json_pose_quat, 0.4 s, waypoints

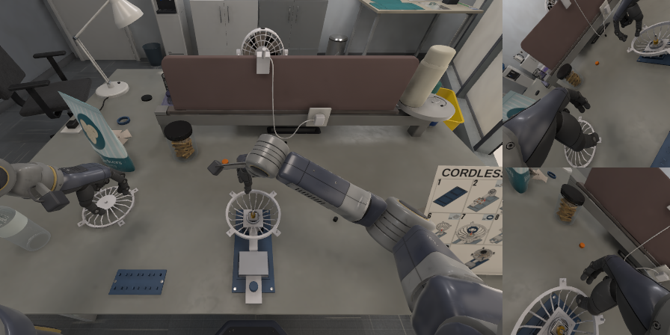R 505 18 113, -6 3 -100, 97 24 -5, 28, tips 15 25 124, 23 68 126, 6 68 125, -10 40 66, -21 39 59. L 410 345 172, 0 0 -100, -91 42 0, 50, tips 15 -14 124, 23 -79 125, 6 -79 125, -10 -40 66, -21 -39 59. Base. Head 0 48. Camera 112 1 624, 67 0 -74, 0 -100 0
{"right": {"position": [0.505, 0.018, 0.113], "rotation": [0.034, -0.616, -0.787, 0.005], "gripper": 0.028, "thumb": [0.015, 0.025, 0.124], "index": [0.023, 0.068, 0.126], "middle": [0.006, 0.068, 0.125], "ring": [-0.010, 0.040, 0.066], "little": [-0.021, 0.039, 0.059]}, "left": {"position": [0.410, 0.345, 0.172], "rotation": [0.001, -0.539, 0.842, -0.001], "gripper": 0.050, "thumb": [0.015, -0.014, 0.124], "index": [0.023, -0.079, 0.125], "middle": [0.006, -0.079, 0.125], "ring": [-0.010, -0.040, 0.066], "little": [-0.021, -0.039, 0.059]}, "base": [0.000, 0.000, 0.000], "head": [-0.001, 0.836]}

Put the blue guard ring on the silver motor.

{"right": {"position": [0.505, 0.018, 0.114], "index": [0.023, 0.069, 0.126]}, "left": {"position": [0.411, 0.345, 0.172], "rotation": [0.001, -0.538, 0.843, -0.001], "little": [-0.022, -0.039, 0.059]}, "head": [-0.003, 0.836]}
